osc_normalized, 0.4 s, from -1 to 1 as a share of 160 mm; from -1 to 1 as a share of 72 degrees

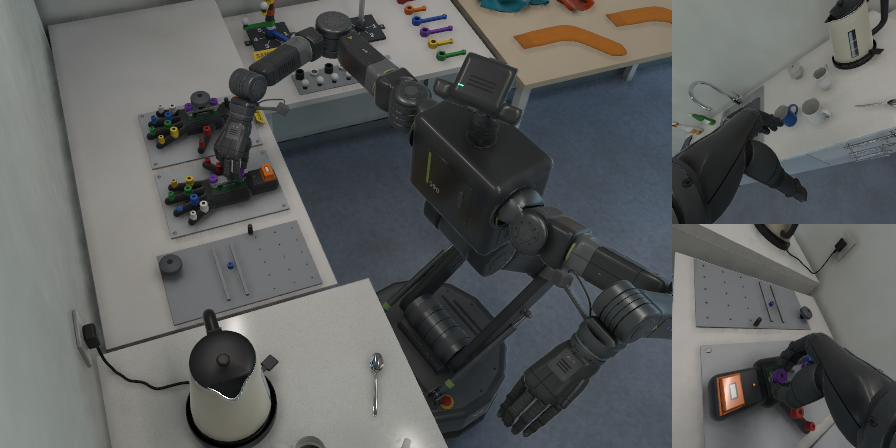R 412 -407 937, 0 0 -100, 82 57 1, 26, tips 15 26 124, 23 67 125, 6 67 125, -10 40 66, -21 39 59. L 351 503 1199, 0 0 -100, -100 0 0, 96, tips 15 12 123, 21 -106 124, 4 -106 125, -13 -107 122, -28 -104 102. Base. Camera 914 706 2250, -37 -50 -78, -83 55 4

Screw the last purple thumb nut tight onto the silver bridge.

[0.002, 0.001, 0.000, 0.002, 0.006, -0.020, 0.62, 0.001, 0.023, 0.000, 0.000, -0.025, 0.000, 0.000, -0.030, -0.002, 0.000, 0.000, 0.000, 0.000, 0.000, 0.000, 0.000, 0.000, 0.000, 0.000, 0.000, 0.000, -1.00, 0.000, 0.000, 0.000, 0.000, 0.000, 0.000, 0.000, 0.000, 0.000, 0.000, 0.000, 0.000, 0.000, 0.000, 0.000, 0.000, 0.000, 0.000]
